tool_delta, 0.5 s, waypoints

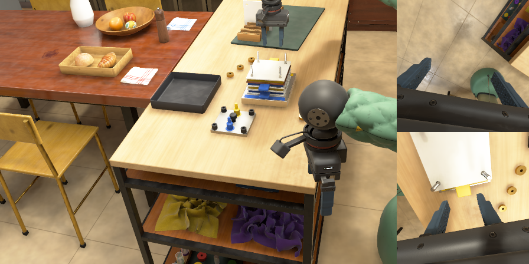R 184 758 1510, 0 100 0, -95 0 33, 50. L 165 666 648, 0 100 0, 0 0 100, 110. Base. Camera 927, -8 60 80, 99 13 0

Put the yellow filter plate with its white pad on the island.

R498501575500500500500 L500500500 B500500500
